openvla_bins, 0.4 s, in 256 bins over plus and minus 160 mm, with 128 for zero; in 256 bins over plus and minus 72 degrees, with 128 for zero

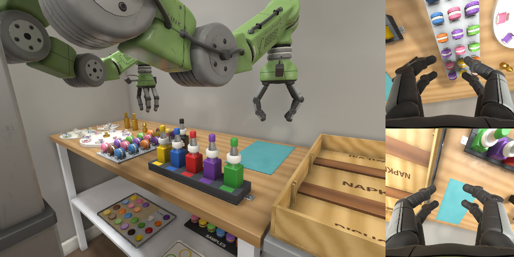R 236 -38 563, 5 97 26, -94 -4 33, 51, tips 18 -33 146, 18 33 147, -18 33 146, -18 -33 147. L -199 -93 888, 4 97 25, -58 -18 79, 52, tips 19 34 146, 18 -34 146, -18 -34 146, -18 34 146. Base. Camera 1170, -4 -97 -25

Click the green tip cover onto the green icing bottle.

done
